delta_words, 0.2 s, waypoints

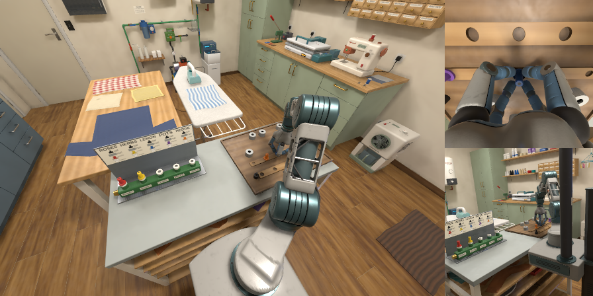R 314 665 623, 0 100 0, -93 0 36, 23, tips 0 -22 157, 22 0 156, 0 20 157, -21 0 157. Base. Head -23 46. Camera 704, 0 72 70, 100 0 0

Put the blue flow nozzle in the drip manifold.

R right 0 close 7t500504500i497500501m500498501r502500501 B500500500
